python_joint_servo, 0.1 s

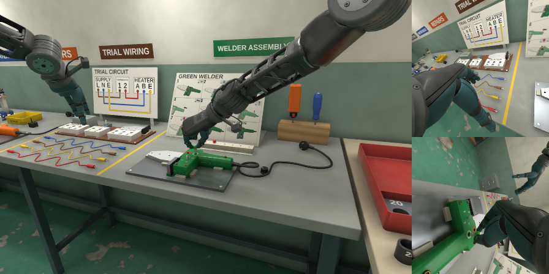R joints -42 15 -28 103 -139 20 72, 173 -37 83, 53 3 -85, -1 100 3, 1, tips 15 34 125, 16 57 126, 6 44 67, -10 41 59. L joints -55 62 -15 130 -29 -44 100, 223 300 195, 5 -14 -99, -97 -25 -1, 96, tips 15 12 123, 21 -106 124, 4 -106 125, -13 -107 122. Torso joints 637. Base. Camera -571 6 399, 93 -10 -36, -13 -99 -4
right.servo_j([-0.724, 0.264, -0.490, 1.794, -2.422, 0.355, 1.264])
right.gripper.move(0.001)
right.move_thumb(0.015, 0.034, 0.125)
right.move_index(0.016, 0.057, 0.126)
right.move_middle(0.006, 0.044, 0.067)
right.move_ring(-0.010, 0.041, 0.059)
left.servo_j([-0.965, 1.090, -0.265, 2.274, -0.498, -0.768, 1.752])
left.gripper.move(0.096)
left.move_thumb(0.015, 0.012, 0.123)
left.move_index(0.021, -0.106, 0.124)
left.move_middle(0.004, -0.106, 0.125)
left.move_ring(-0.013, -0.107, 0.122)
torso.move(0.637)
base.move(0.000, 0.000, 0.000)

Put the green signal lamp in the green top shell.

right.servo_j([-0.704, 0.297, -0.512, 1.786, -2.367, 0.332, 1.258])
right.gripper.move(0.000)
right.move_thumb(0.016, 0.041, 0.123)
right.move_index(0.017, 0.052, 0.125)
left.servo_j([-0.964, 1.090, -0.266, 2.274, -0.497, -0.769, 1.751])
